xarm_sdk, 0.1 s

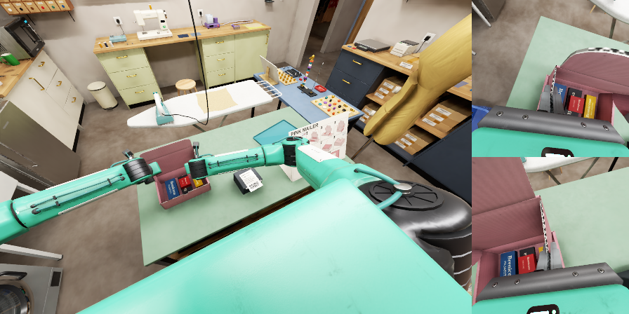R 635 -58 152, 69 -4 -73, -7 -100 -1, 3. L 641 158 184, 54 7 -84, 12 -99 0, 3. Base. Head -25 52. Camera 125 -31 808, 56 -27 -79, -43 -90 0
right.set_servo_cartesian([635.1, -57.7, 152.1, -179.4, -43.3, -4.3])
right.set_gripper_position(21)
left.set_servo_cartesian([641.1, 158.1, 184.1, -179.9, -32.7, 7.0])
left.set_gripper_position(20)
base.move(0.0, 0.0, 0.0)
head.move(-25.4, 51.8)

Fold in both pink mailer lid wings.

right.set_servo_cartesian([618.3, -53.7, 132.5, -176.3, -54.9, -7.0])
right.set_gripper_position(0)
left.set_servo_cartesian([618.6, 151.8, 168.1, -182.3, -44.2, 9.1])
left.set_gripper_position(2)
base.move(0.0, 0.1, 0.0)
